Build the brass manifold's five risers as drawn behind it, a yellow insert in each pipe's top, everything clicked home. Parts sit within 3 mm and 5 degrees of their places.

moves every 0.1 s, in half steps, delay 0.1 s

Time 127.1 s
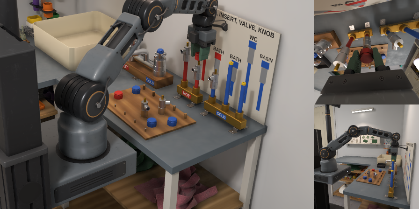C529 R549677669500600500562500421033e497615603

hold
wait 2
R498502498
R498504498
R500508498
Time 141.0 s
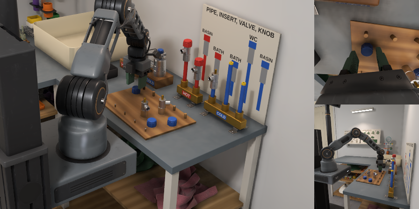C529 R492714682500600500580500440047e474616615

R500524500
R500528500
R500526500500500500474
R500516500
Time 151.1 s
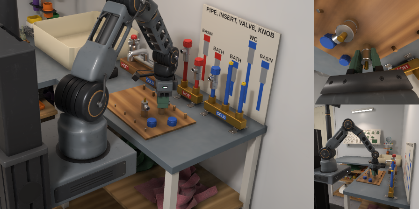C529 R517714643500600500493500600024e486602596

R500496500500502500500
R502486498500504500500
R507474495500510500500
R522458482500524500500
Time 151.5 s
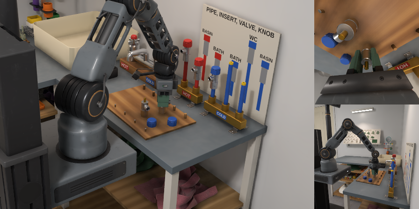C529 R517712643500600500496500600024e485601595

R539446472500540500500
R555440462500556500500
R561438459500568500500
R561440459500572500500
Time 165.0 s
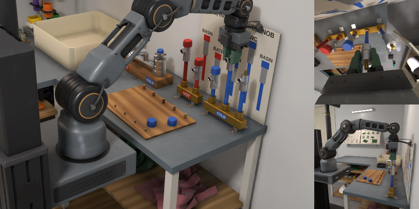C529 R573665638501600501560500420024e504609588

R500490500
hold
hold
R500490500500500500512
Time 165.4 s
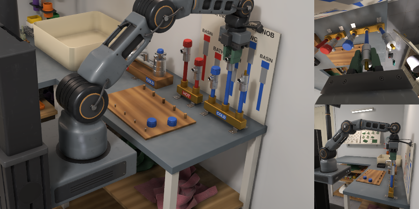C529 R573665638500600500560500420024e505609588

R500492500
hold
hold
R500504498500500500500
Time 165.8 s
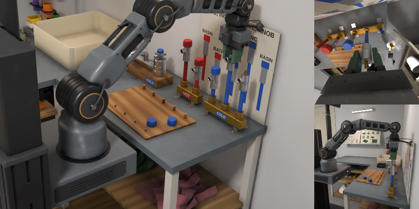C529 R573664638500600500560500420035e505609588

hold
R498498500
R500496500
R500486500
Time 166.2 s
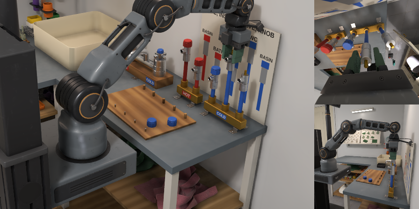C529 R573664638500600500560500420036e505609588

R496472498
R483452488
R468442476500500500511
R443460455
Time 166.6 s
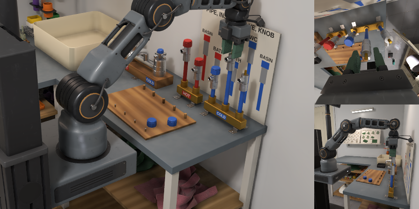C529 R571658637500600500560500420036e503607587

R422490443
R415528448
R417564464
R428590482
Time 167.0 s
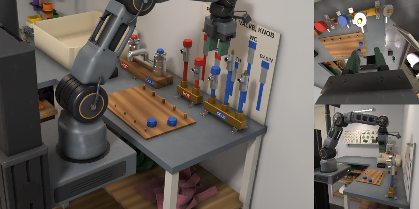C529 R556655626500600500560500420044e489593577

R439602491500498500500
R444608498
R445610502
R445608502
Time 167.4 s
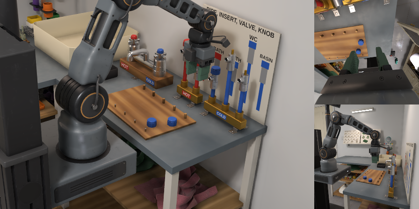C529 R541677623501600500561500421047e483590575

R447606502
R454596501
R462584500
R472568501
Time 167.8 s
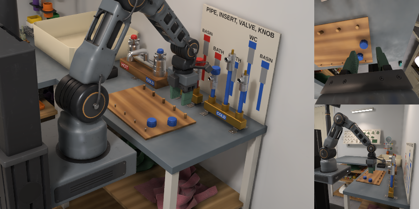C529 R530701624500600500561500421047e486593581

R480552502
R488534501
R496518500
R500508498
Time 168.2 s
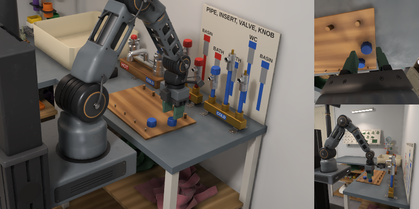C529 R525713624500600500561500421047e489597586

R500506500
hold
hold
hold
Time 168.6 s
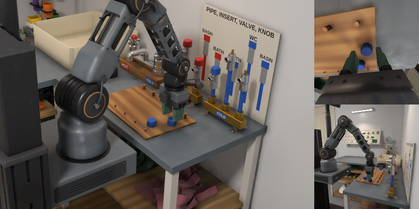C529 R525714624500600500561500421047e489598587

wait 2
R500512500
R500524500
R500528500
R500524500500500500474
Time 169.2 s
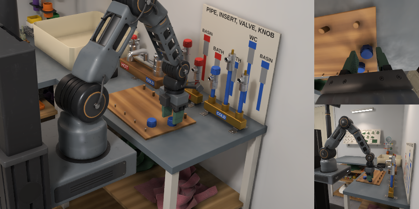C529 R525718624500600500561500421047e490599588

R500514500
hold
R500500498
hold
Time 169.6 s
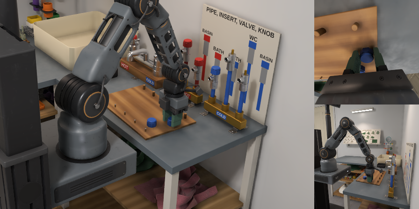C529 R525720624500600500561500421034e492601590

hold
R502498500
R504486500
R508468497
R525440491
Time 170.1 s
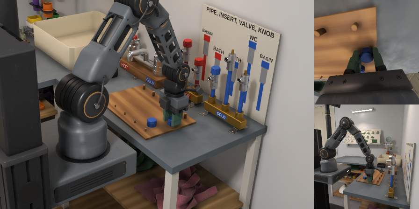C529 R526719624500600500561500421033e492600589

R546416483
R563402477
R571398474
R573396474
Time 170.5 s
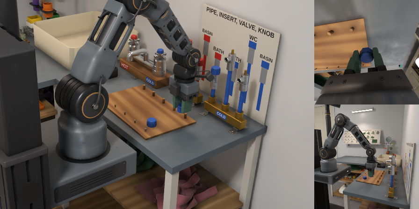C529 R535702621500600501561500421033e488594580

R573396474
R575396474
R577398477500498500500
R584406487
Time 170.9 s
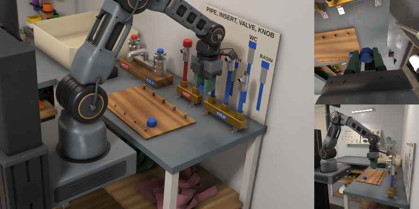C529 R551679615500600500561500421033e488592573

R592418504
R593448529
R587480546
R573502551
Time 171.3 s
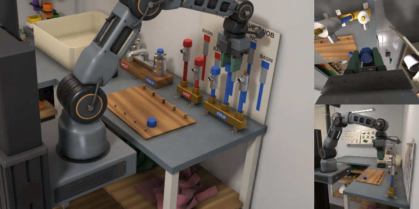C529 R570661615500600500562501421033e497597575

R556514543
R531518528
R513518513
R504512504
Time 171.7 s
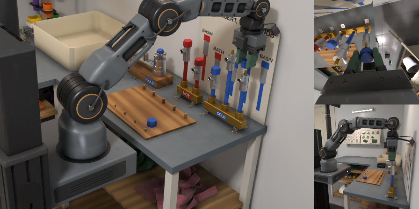C529 R583662624500600500561500421033e509610582

R502508502
hold
R500502500
hold
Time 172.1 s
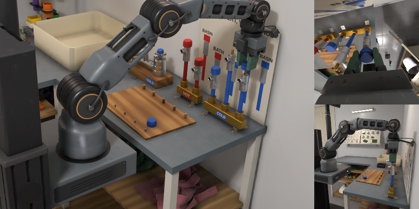C529 R583664625500600500561500421033e510611583

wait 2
R500502500
R500504500
R500508498
R500510498
R500514500
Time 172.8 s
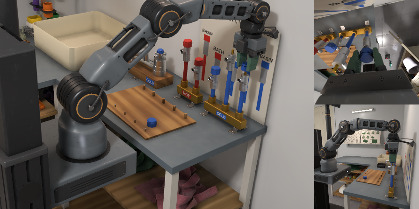C529 R583665624500600500561500421033e510611583

R500520500
R500522500
R500522500
R500530500
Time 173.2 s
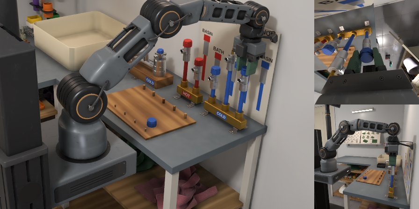C529 R583669624500600500561500421033e510611583

R500540500
R500520500
R502496500
R500492500
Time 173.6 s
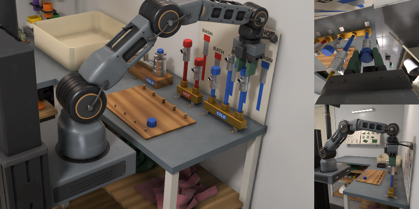C529 R583669624501600501562500421033e510611583

hold
hold
R500492500
hold
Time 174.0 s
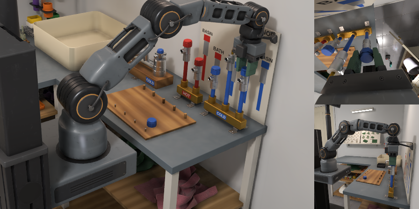C529 R583669624500600500561500421033e510611583

hold
R500492500500500500511
R500494500
hold
hold
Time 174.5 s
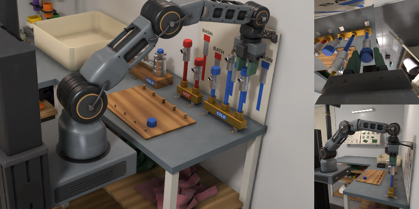C529 R583668625500600500561500421041e510611583

hold
hold
R498500498
R498496498
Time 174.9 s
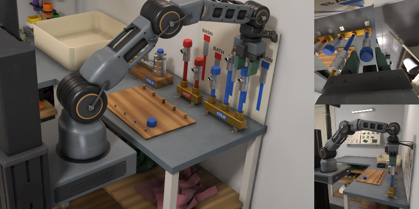C529 R583668624500600500561500421044e510611583

R498484498
R493472495500498500500
R472462479
R446462460500496500503
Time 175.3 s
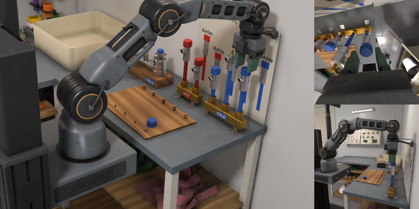C529 R582664623500600500562500422044e509610582

R419486449500494500500
R401516451500492500500
R393544470500490500500
R392564490498490500500
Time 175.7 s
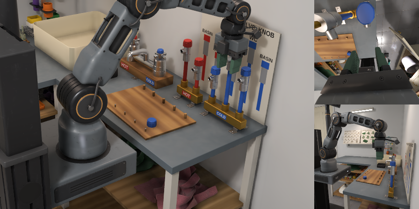C529 R563664613501600501566500425046e494595574

R399576507498490502500
R402582515500488502500
R403584517500488502500
R403584517500490500500
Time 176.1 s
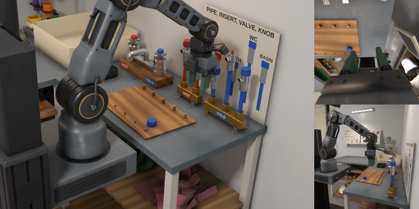C529 R541681615500600500572500431047e482589571

R405582519500490500500
R407582518500490502500
R414578516500492502500
R424570516500494500500
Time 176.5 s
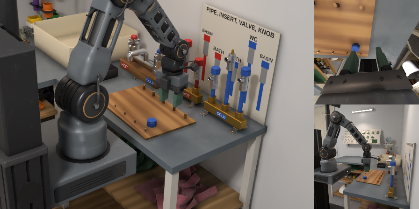C529 R520700619500600500577500437047e479589575

R440560511500496500500
R459548507502496502500
R477532505
R490520503
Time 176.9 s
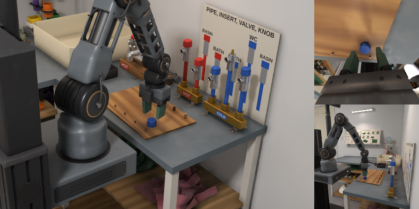C529 R508712621500600500580500440047e479592582

R498512500500500500500
R500508498
hold
hold
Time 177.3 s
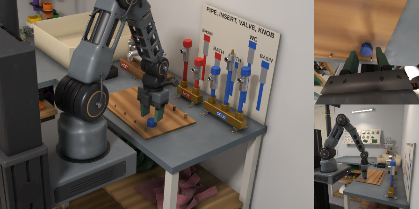C529 R507714621500600500580500440047e481593585

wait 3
R500512502
R498524502
R500528500
R500526500500500500474
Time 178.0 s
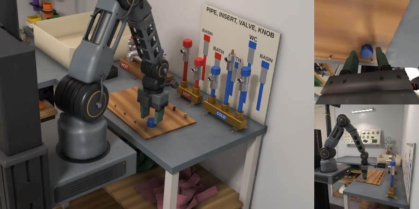C529 R507717621500600500580500440047e482594587

R500516500
hold
hold
hold
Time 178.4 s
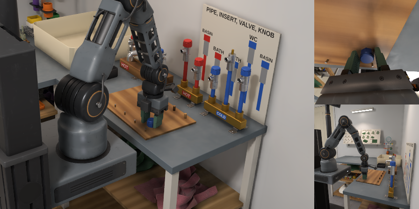C529 R507721621500600500580500440037e484596589

hold
R500498500
R500484500
R502466500
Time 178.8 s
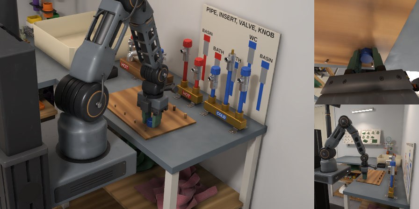C529 R507720621500600500580500440031e484596589

R506436501500502500500
R516410504500506500500
R533394510500508500500
R551390514500508500500
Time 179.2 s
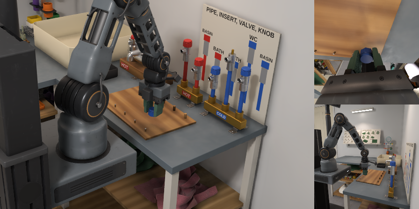C529 R510704622500600500578500437031e476589577

R568398518500510500500
R584408522500510500500
R596416525498510500500
R600420525498510500500
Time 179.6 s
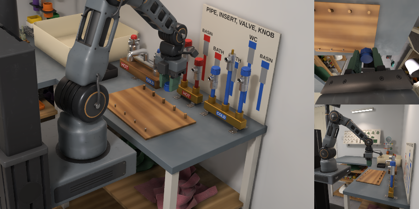C529 R523684625500600501574500432031e476588573

R600422525500510500500
R600424525500510500500
R602424526500510500500
R600424525500510500500
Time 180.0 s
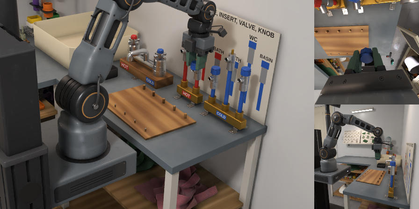C529 R545666631500600500568500427031e484592577

R594432523500510498500
R584446522500508498500
R570466518
R557488514500502500500
